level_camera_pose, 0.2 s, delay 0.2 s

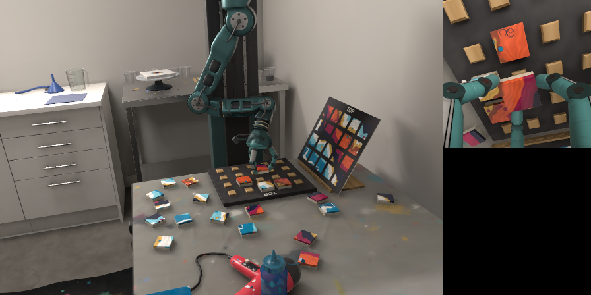R 115 623 1329, 0 100 1, 53 0 85, 58, tips 0 -37 152, 32 18 152, -32 19 152. Base. Camera 705, -2 37 93, 100 6 0
R529656582500600501553500585058t500500500i500500500m500500500 B500500500

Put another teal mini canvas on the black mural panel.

R529663583500600501553500585043t500507498i494494498m506494498
